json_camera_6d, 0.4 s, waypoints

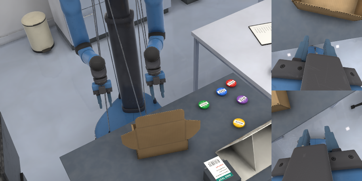R -152 72 1774, 16 91 38, -98 18 -4, 40. L 113 26 1783, 16 91 38, -98 19 -5, 40. Base. Camera 1412, -11 -71 -69
{"right": {"position": [-0.152, 0.072, 1.774], "rotation": [0.104, 0.366, -0.925, -0.982, 0.183, -0.038], "gripper": 0.040}, "left": {"position": [0.113, 0.026, 1.783], "rotation": [0.116, 0.368, -0.922, -0.981, 0.189, -0.048], "gripper": 0.040}, "base": [0.000, 0.000, 0.000]}

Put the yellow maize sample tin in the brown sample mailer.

{"right": {"position": [-0.152, 0.072, 1.774], "rotation": [0.104, 0.366, -0.925, -0.982, 0.183, -0.038], "gripper": 0.040}, "left": {"position": [0.215, 0.052, 1.764], "rotation": [0.312, 0.349, -0.884, -0.921, 0.338, -0.192], "gripper": 0.059}, "base": [0.000, 0.000, 0.000]}
